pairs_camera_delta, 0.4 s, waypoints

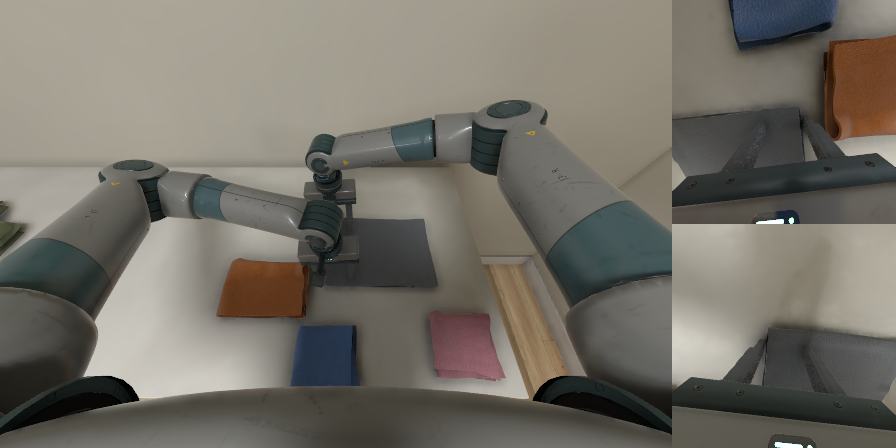R 1 8 782, 10 62 78, 99 -5 -9, 70. L -1 130 698, 10 51 86, -99 5 9, 70. Base. Head 0 55. Camera 1488, 0 -57 -82

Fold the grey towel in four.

R: position x=+0 y=+1 z=+2 rotation rx=-0.4 ry=+0.0 rz=+0.0 | L: position x=+0 y=+2 z=+3 rotation rx=-0.3 ry=+0.7 rz=+0.1 | base forward=+0 left=+0 turn_left=+0.0 | head pan=+0.0 tilt=-0.1
